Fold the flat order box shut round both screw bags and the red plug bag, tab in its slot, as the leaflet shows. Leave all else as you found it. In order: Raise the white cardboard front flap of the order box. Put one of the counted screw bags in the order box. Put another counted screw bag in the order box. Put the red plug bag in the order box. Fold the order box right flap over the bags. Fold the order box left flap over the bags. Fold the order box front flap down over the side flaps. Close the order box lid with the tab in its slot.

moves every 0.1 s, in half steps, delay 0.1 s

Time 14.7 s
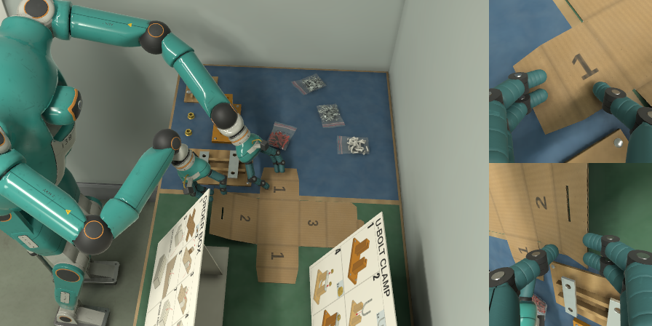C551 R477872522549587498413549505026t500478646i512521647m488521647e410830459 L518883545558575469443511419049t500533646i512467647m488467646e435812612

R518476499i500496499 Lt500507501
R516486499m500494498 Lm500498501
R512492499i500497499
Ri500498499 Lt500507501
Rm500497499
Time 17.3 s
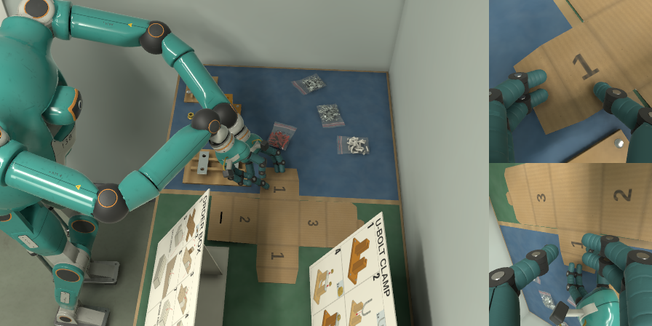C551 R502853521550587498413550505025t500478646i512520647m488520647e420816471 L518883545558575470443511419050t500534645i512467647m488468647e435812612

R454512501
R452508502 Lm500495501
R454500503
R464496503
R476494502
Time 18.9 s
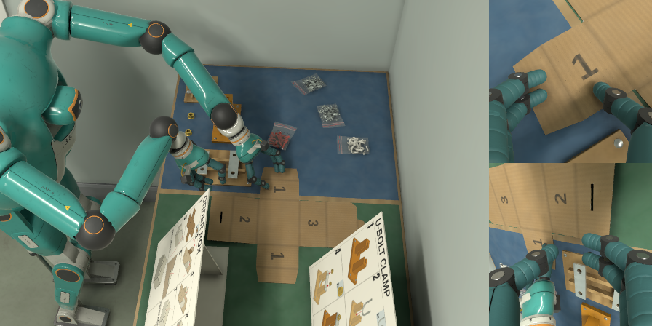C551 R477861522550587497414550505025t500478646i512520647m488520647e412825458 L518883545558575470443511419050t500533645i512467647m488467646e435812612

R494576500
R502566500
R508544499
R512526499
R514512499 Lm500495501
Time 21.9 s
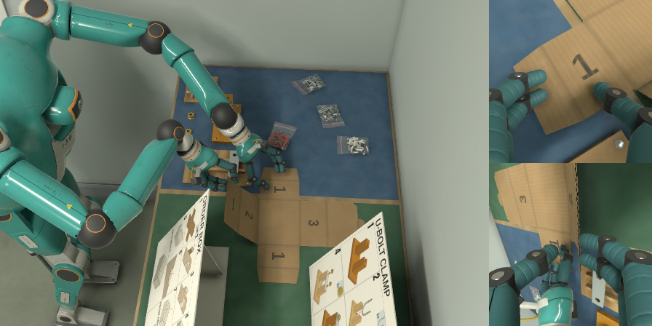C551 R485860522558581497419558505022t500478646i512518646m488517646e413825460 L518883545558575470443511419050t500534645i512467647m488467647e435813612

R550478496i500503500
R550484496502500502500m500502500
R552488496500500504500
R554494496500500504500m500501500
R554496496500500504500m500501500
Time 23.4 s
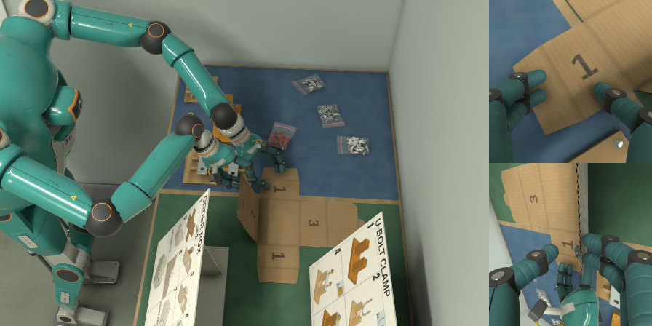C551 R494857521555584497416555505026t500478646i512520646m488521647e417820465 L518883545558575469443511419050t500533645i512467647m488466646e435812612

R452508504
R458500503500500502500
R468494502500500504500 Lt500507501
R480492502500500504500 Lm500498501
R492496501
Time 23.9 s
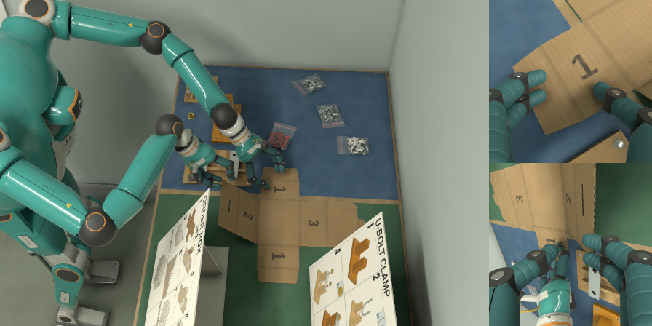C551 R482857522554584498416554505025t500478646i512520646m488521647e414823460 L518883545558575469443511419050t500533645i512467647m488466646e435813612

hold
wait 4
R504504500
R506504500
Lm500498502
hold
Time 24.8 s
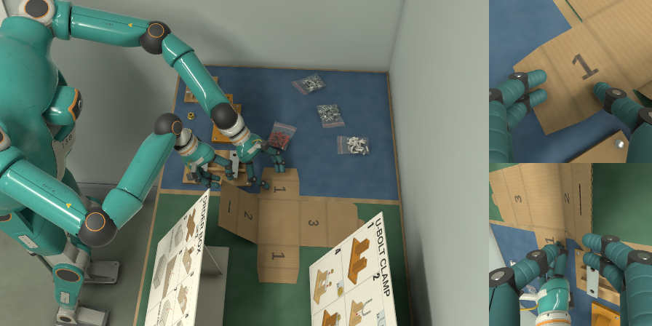C551 R482857522553585497416553505025t500478646i512520646m488521647e414822460 L518883545558575469443511419050t500534645i512467647m488467646e435813612

hold
R500496500496496502500t500492500i500508501m500508500 L496520502m500498501
R498490502492490503500t500488500i500513501m500512500 L496514502t500506501
R494478502488482503500i500511500 L494502504
R490470505484474503500 L492486505
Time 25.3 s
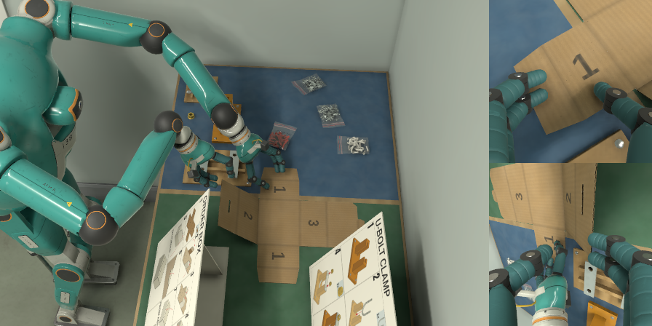C551 R481855522552585497415552498042t500470646i512529647m488529647e414821460 L518883545558576470443512419051t500535645i512467647m488467647e435812612

R488466507480470504500 L490466507500500500500m500499500e503466518
R486470505480468504500 L487452513500496498500t500497500m500501499
R488478505480468504500 L482442523498494496500t500495499
R490488505478468506500 L476436530496490496500
R490492505478468506500 L474428532496488494500
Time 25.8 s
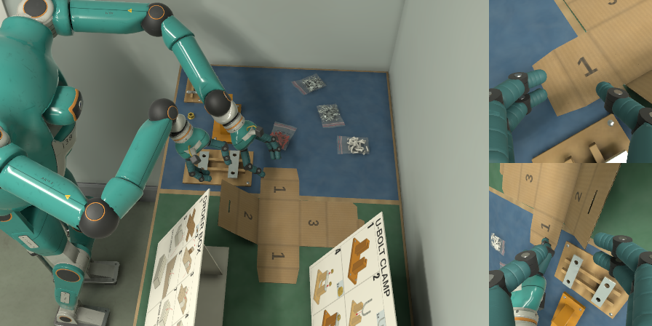C551 R478847523551586496418548467049t500466646i512533647m488533647e416813459 L515872548560575471445512417053t500537646i512467647m488467647e436803620

R490494503478468506500 L476430530496490494500
R490496501478468504500 L482448523496492496500
R492496503478468504500 L487468517498494498500
R492500503478468506500 L495488508
R492496503478468506500
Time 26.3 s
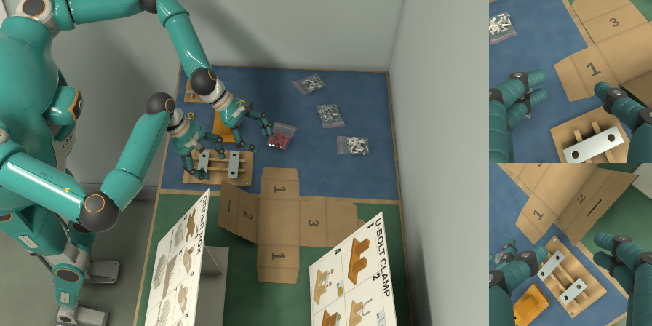C551 R475844524549587493434532432049t500466646i512533647m488533647e417807460 L509855556566570474454511412051t500535645i512467647m488467647e435792632

R490496503478468504500
R490496503480468503500
R490496503480468505500
R490496503478468504500
R492496503480470503500
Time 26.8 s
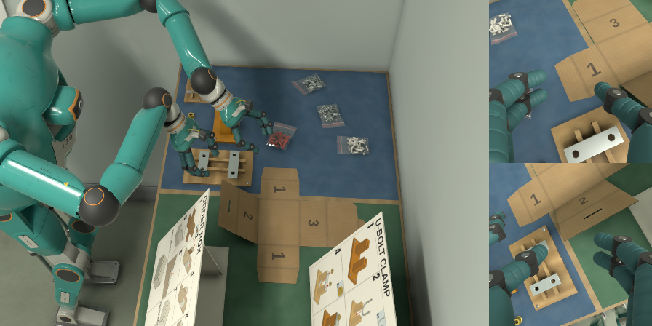C551 R473842524548587491458514410049t500466646i512533647m488533647e418802460 L509855556566570474454511412051t500535645i512467647m488467647e435792633

R492498503482474503500
R494498502486480503500
R496500502490486503500
R498500500
hold
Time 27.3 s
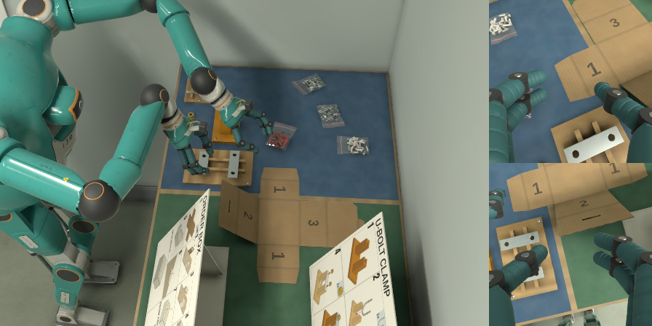C551 R471841525548587488477500403049t500466646i512533647m488533647e418799461 L509855556566570474454511412051t500535645i512467647m488467647e435792632

R500500500500500500500
R500502500
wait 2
R498502500
L500502500
R498500500
L500502500
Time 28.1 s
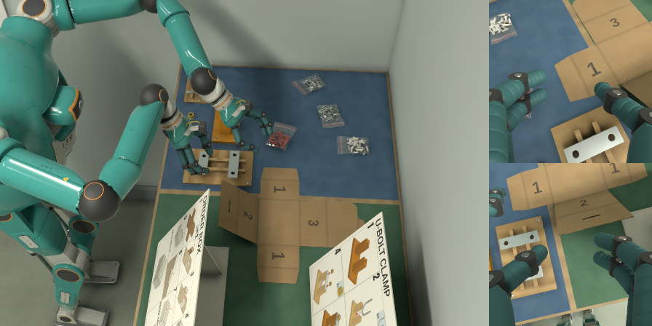C551 R471842525548587488477500403049t500466646i512533647m488533647e418799461 L509855556566571474454511412051t500535645i512467647m488467647e435792632

hold
hold
Re498480498
Re498456496
Re496442498
R500502502e494440502
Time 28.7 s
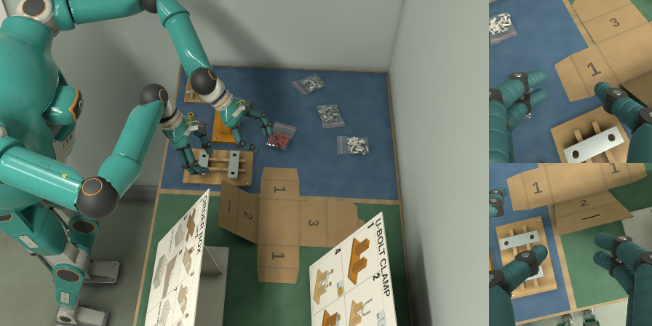C551 R471841525549587488477500403049t500466646i512533647m488533647e418794461 L509855556566570474454511412051t500535645i512467647m488467647e435792632

Re492438505
Re492440507
Re493442509
Re491442513
Re489450513
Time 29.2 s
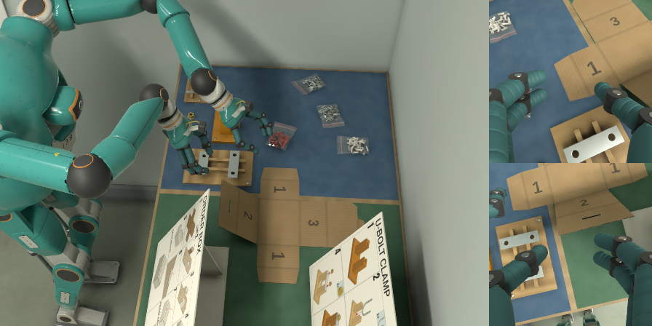C551 R471842525548587488476500403049t500466646i512533647m488533647e416777463 L509856556566571474454511412051t500535645i512467647m488467647e435793632

hold
hold
hold
R500500500500498500500
hold
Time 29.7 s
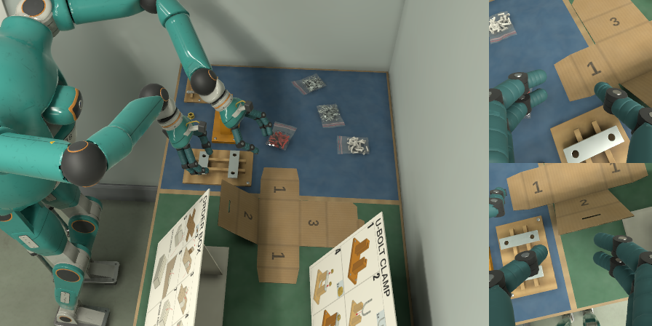C551 R471842525548587488476500403049t500466646i512533647m488533647e415771465 L509856556566571474453511412051t500535645i512467647m488467647e435792632

E495505
E474524
E442553
E409581
E390599
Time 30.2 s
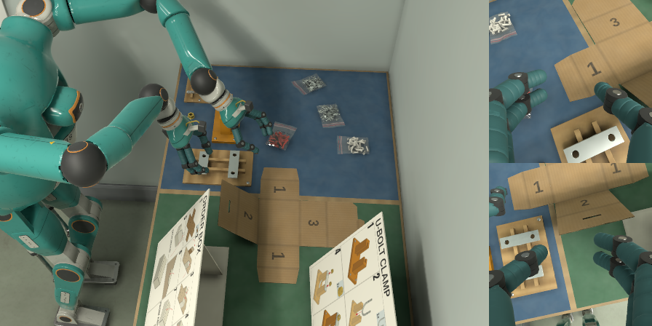C551 R471842525548587489477500403049t500466646i512533647m488533647e415771465 L509856556566571474454511412051t500535645i512467647m488467647e435792632

E389600
E407584
E441553
hold
hold
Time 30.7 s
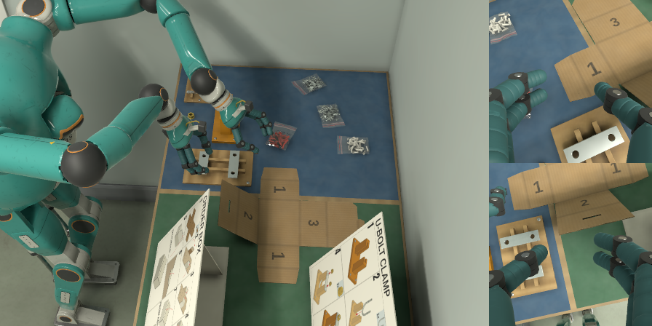C551 R471842525548587489477500403049t500466646i512533647m488533647e415771464 L509856556566571474454511412051t500535645i512467647m488467647e435792632

hold
hold
hold
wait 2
B504497506
B511492518
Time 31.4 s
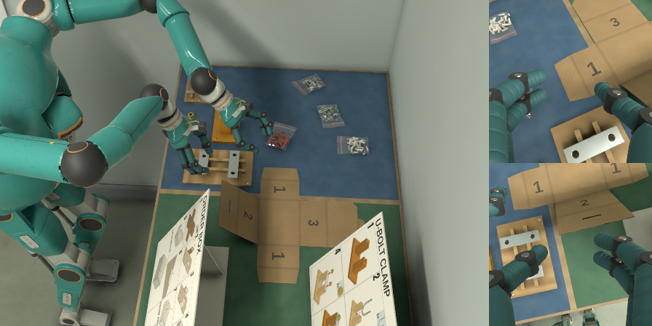C551 R471842525548587489477500403049t500466646i512533647m488533647e415771464 L509856556566571474454511412051t500535645i512467647m488467647e435792632

B519486532
B526481544
B533476554
B538473562
B542471569
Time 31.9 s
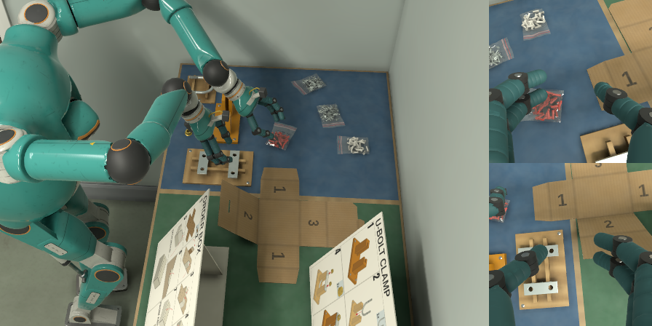C551 R485842533549587495490500400049t500466646i512533647m488533647e438771466 L519856569569570483466511407051t500535645i512467647m488467647e435792635

B543470572
L501502502 B544469573
B543470570
B540473566
B535476559
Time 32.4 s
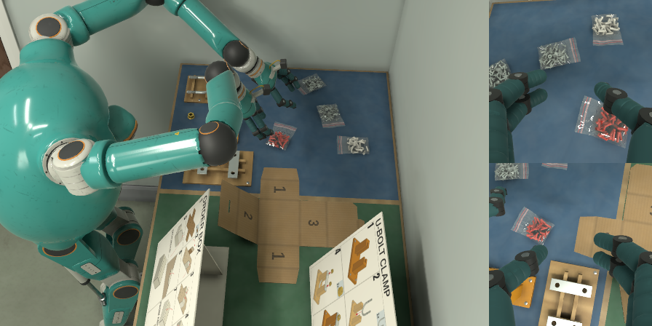C551 R512842559549587510520500402049t500466646i512533647m488533647e483771479 L534856603571570504495511401051t500535645i512467647m488467647e434792641

B529479548
B522484537
B514489525
R496498501 B506495511
hold
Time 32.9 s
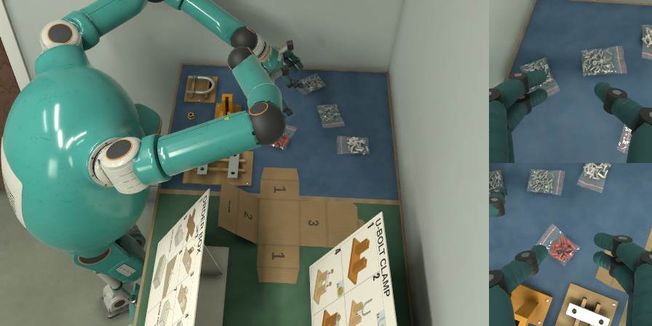C551 R523842575546587517535500406049t500466646i512533647m488533647e508771493 L538856622569571515510511401051t500535645i512467647m488467647e433792645

hold
R509506507500494498500 L502504510 B500500501
R527518516501488496500 L509514521
R543532530501478494500 L516524536
R555538540502470490500 L518526548
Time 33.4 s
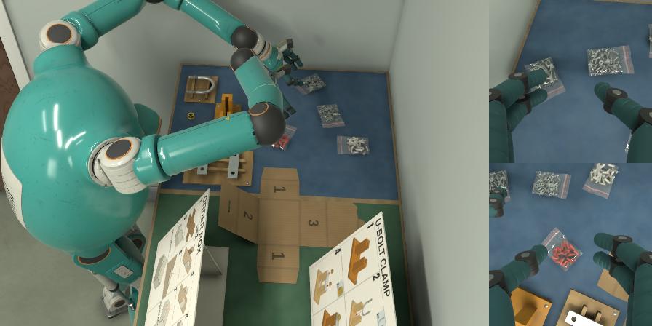C551 R526844578547586520541499409049t500466646i512533647m488533647e509773494 L538858625569571515510511401051t500535645i512467647m488467647e433793645

R564544547504464487500 L519528556500498500500
R571546550504460485500 L519528554
R573548551504460485500 L514522540
R571548552504460485500e504542524 L508514527500500498500
R566544548504462487500 L504508514
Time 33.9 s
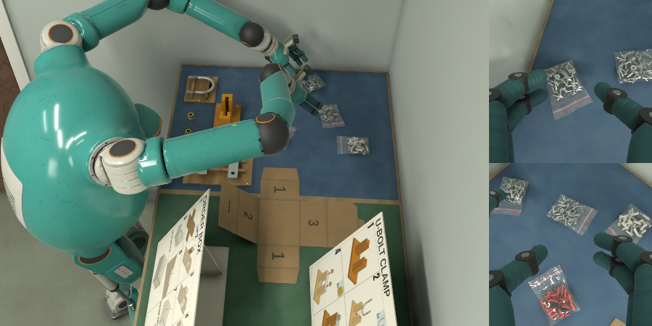C551 R544857592546580539570495428049t500466646i512533647m488533647e512785497 L543864638569571515510511401051t500535645i512467647m488467647e434799644

R562540545502466488500
R548532533502474490500
R532520521503484493500
R516508512504492497500
hold
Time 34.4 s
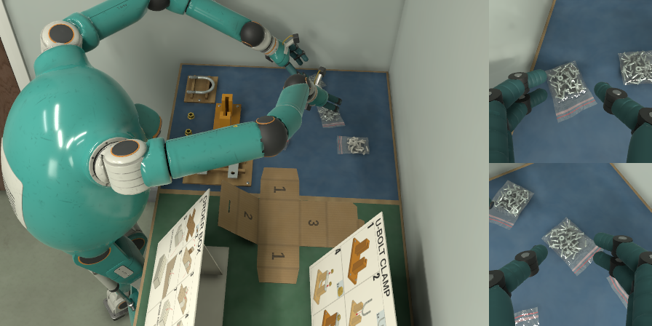C551 R557865601541576550584490447049t500466646i512533647m488533647e511794504 L543865640569570515511511401051t500535645i512467647m488467647e434800644

hold
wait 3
R502498498 L502500498
hold
hold
hold
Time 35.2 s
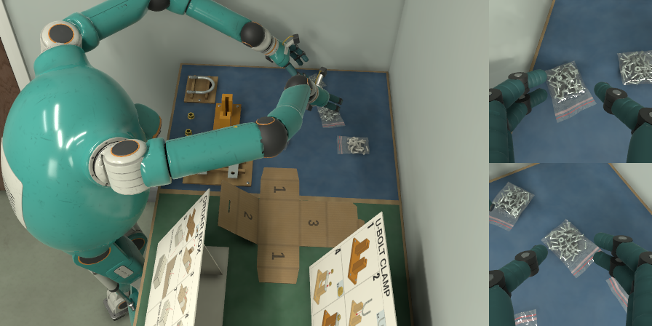C551 R557865601541575552585490448049t500466646i512533647m488533647e511795504 L543865639569570515511511401051t500535645i512467647m488467647e434800644

R501510504 L502508502
R503522508 L507520505
R504540512 L511538508
R506550515 L516548510
R509554517 L518552511
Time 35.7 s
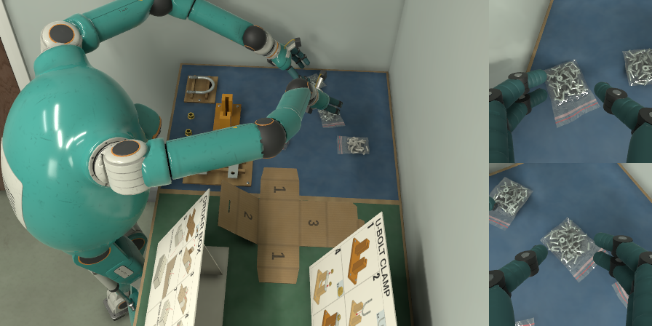C551 R558872603541575552585490448049t500466646i512533647m488533647e511799507 L545871640569571515511511401051t500535645i512467647m488467647e435803642

R509548519500500498500 L518548511
R508540515 L515538508
R508530511 L515528504
R507518507500500500500 L510516502
R503510506 L506510501
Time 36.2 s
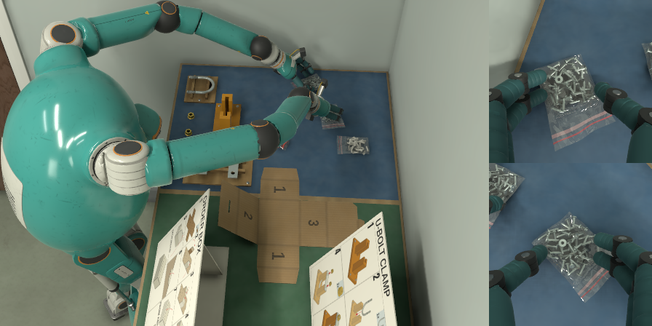C551 R560883607541575552585490448049t500466646i512533647m488533647e507809514 L550882642569571515510511401051t500535645i512467647m488467647e440813635

R502504502
hold
hold
Rm500500499
Rt500505500i500496500m500495500 L502500502t500496500i500505500m500504500
Ri500495500 Lt500495500m500505500
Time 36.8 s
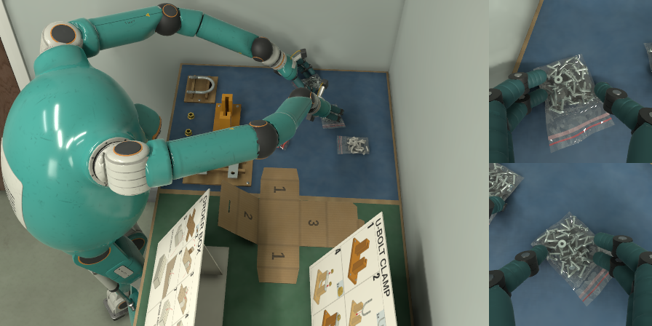C551 R561883608541575552585490448049t500466646i512533647m488532646e507810515 L550883643569571515511511401051t500535645i512467647m488467647e440814634

Rt500506500i500495500m500495500 Li500506500m500505500
Rt500506500i500495500m500495500 Lt500495500i500506500m500505500
Rt500506500i500495500m500494500 Lt500495500i500506500m500505500
Rt500506500i500495500 Lt500495500i500506500m500505500
Rt500506500i500495500m500494500 Lt500495500i500506500m500505500
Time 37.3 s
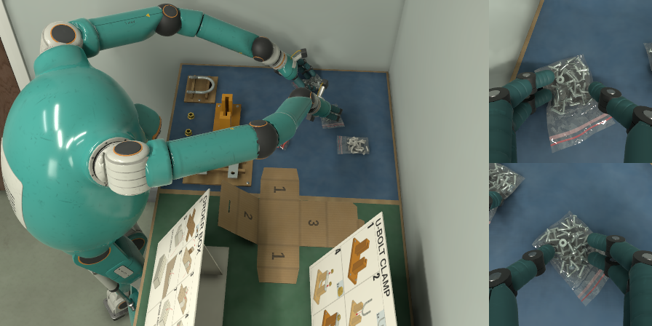C551 R561883608541575552585490448034t500475646i512525647m488526647e507810515 L550883643569571515511511401036t500528645i512476647m488473647e441814634

Rt500506500i500495500m500494500 Lt500495500i500506500m500506500
Rt500506499i500495500m500494499 Lt500495500i500506500m500506500
Rt500507499i500495500m500493499 Lt500495500i500506500m500506500
Rt500506499i500495500m500493499 Lt500495500i500506500m500507500
Rt500505500i500495500 Lt500494500i500506500m500507499
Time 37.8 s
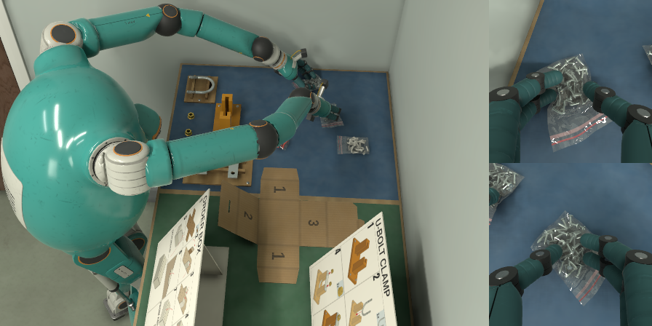C551 R561883608541575552585490448019t500483645i512518647m488520647e507810515 L550883643569571515511511401024t500522646i512484647m488478648e441814634

Rt500505500i500495500m500494500 Lt500494500i500506500m500508499
Rt500505500i500495500m500494500 Lt500494500i500506500m500508499
Rt500506500i500495500m500493499 Lt500493499i500506499
Rt500506500i500495500m500492499 Lt500493499i500506499m500508499
Rt500506500i500495500m500492499 Lt500493499i500506500m500508499
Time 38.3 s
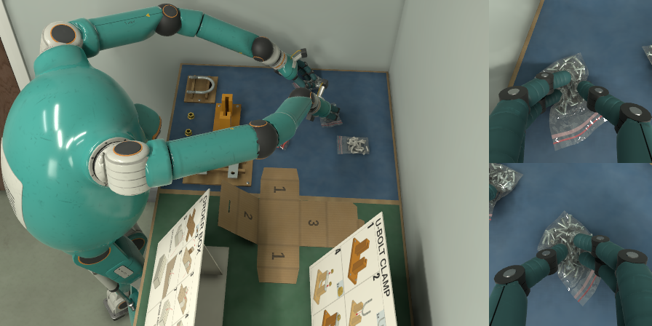C551 R561883608541575552585490448007t500489646i512511647m488516648e507810515 L550883643569571515511511401010t500515646i512493647m488483648e441814634

Rt500507499i500495500m500492499 Lt500493499i500505500m500508499
Rt500508499i500495500m500491499 Lt500494499i500504500m500504498
Ri500494500m500496499 Lt500494499
Ri500494500 Lt500494500i500502500
Rt500507497i500496498m500491497 Lt500494500
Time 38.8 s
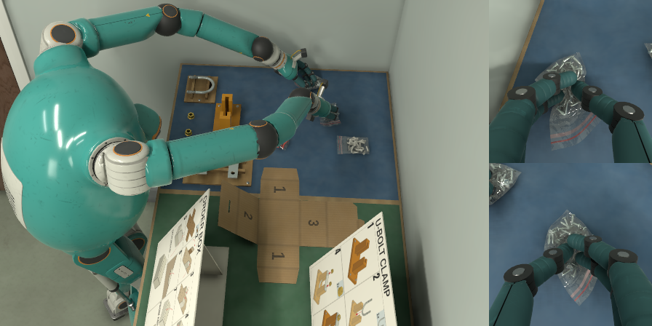C551 R560883608541575552585490448000t500495647i512504648m488513649e507810515 L550882643569571515511511401000t500509646i512498647m488485647e441814634

Rt500512494i500493496m500487495 Lt500493499m500502499
Rt500515492i500490494m500484494 Lt500495497i500504498m500505498
Ri500490495 Lt500491495i500508496m500509497
Lt500487493i500511495m500512496
L500500500t500487493i500511495m500512496
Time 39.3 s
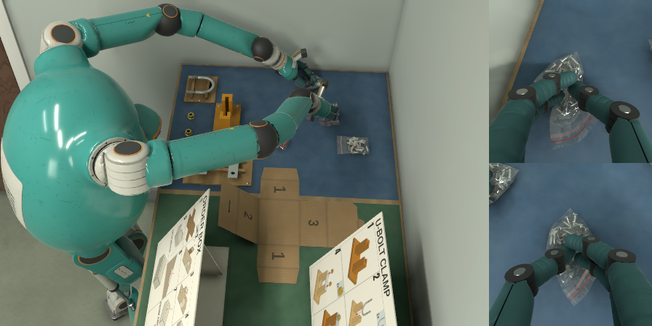C551 R561883608541575552585490448000t500497646i512503646m488511648e507810515 L550883643569571515511511401000t500506646i512499647m488487647e441814634

hold
Lt500488494
hold
hold
hold
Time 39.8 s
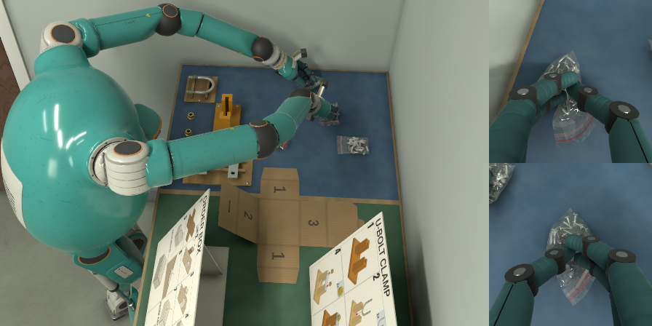C551 R561883608541575552585490448000t500497646i512503646m488511648e507810515 L550882643569571515511511401000t500504645i512500647m488489646e440814634

hold
hold
hold
hold
hold
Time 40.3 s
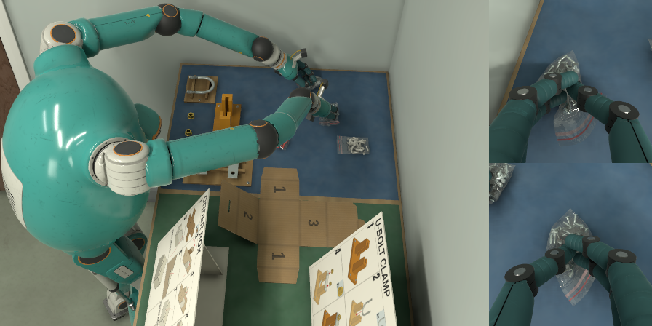C551 R561883608541575552585490448000t500497646i512503646m488511648e507810515 L550882643569571515511511401000t500504645i512500647m488489646e440814634

hold
hold
hold
hold
L500500500
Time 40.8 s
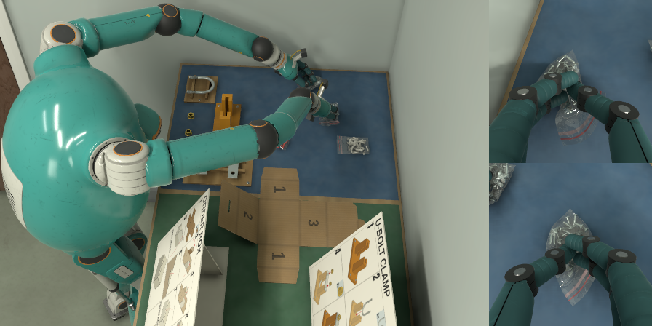C551 R561883608541575552585490448000t500497646i512503646m488510648e507810515 L550882643569571515511511401000t500504645i512500647m488490646e440814634

R500498500 L500498500
R498488498 L498488500
R497474496 L494474499
R497456492 L490458498
R491442491 L485444496
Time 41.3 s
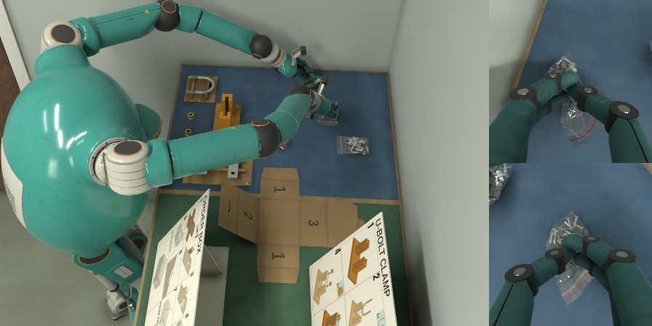C551 R560879607541575551585490448000t500497646i512503646m488510648e508808514 L549878643569571515511511401000t500504645i512500647m488491646e440812636

R486432486 L479434495
R485428482 L477430495e478442530
R487442484 L479444495
R490460489 L483462497
R495484495 L492484499
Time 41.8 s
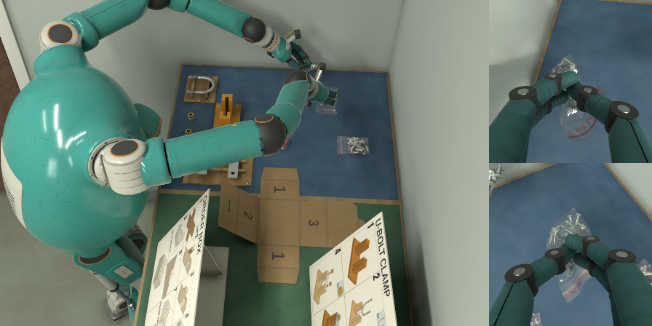C551 R557862603541575552585489448000t500497646i512503646m488510648e511795506 L544862641570570515511511401000t500504645i512500647m488491646e434798644

hold
hold
L500500498
hold
hold
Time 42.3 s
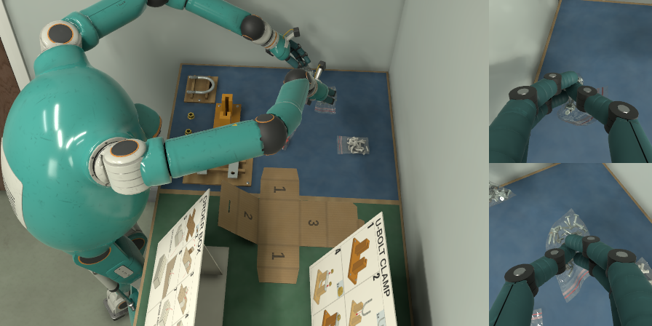C551 R556861603541575551585490448000t500497646i512503646m488510648e511793505 L543861641569570515511511401000t500504645i512499647m488491646e433797645

R500500500
hold
hold
hold
hold
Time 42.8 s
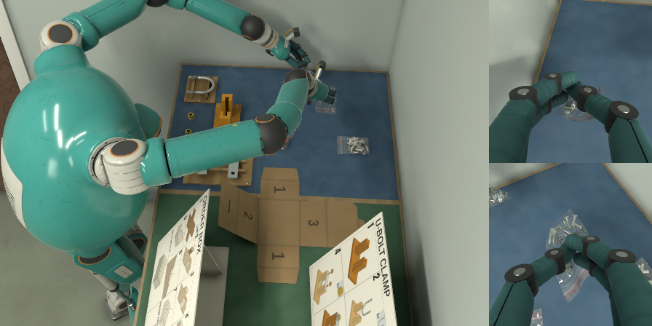C551 R556861603541575551585490448000t500497646i512503646m488510648e511793505 L543860641569570515511511401000t500504645i512500647m488491646e433796645

hold
hold
hold
hold
hold
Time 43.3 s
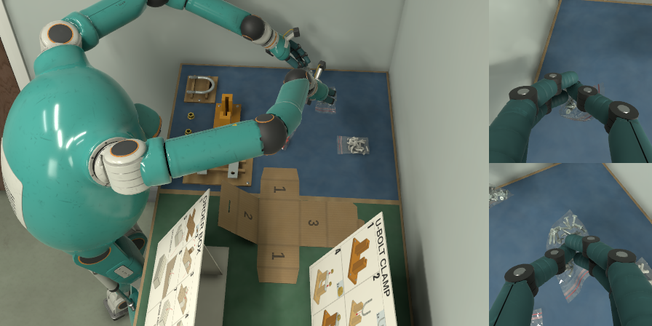C551 R556861603541575551585490448000t500497646i512503646m488510648e511793505 L543861641569570515511511401000t500504645i512500647m488491646e433797645

hold
hold
hold
hold
hold
